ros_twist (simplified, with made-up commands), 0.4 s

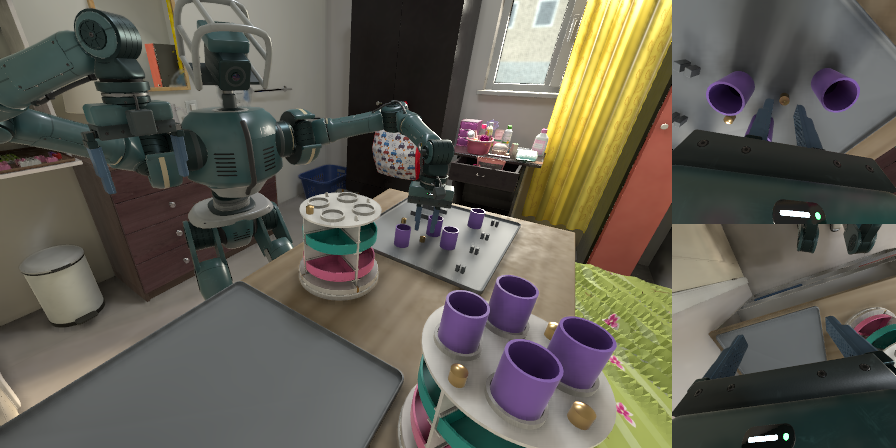R 370 -261 1068, 0 0 -100, -26 96 0, 110. L 505 351 852, 0 -1 -100, -81 -59 1, 30. Base. Camera 970 -287 1240, -72 52 -46, 57 82 2

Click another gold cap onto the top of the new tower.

right_twist: {linear: {x: 0.000, y: 0.000, z: 0.000}, angular: {x: 0.00, y: 0.00, z: 0.00}}
right_gripper: {position: 0.110}
left_twist: {linear: {x: 0.000, y: -0.002, z: -0.021}, angular: {x: 0.00, y: 0.00, z: 0.00}}
left_gripper: {position: 0.030}
cmd_vel: {linear: {x: 0.000, y: 0.000}, angular: {z: 0.000}}
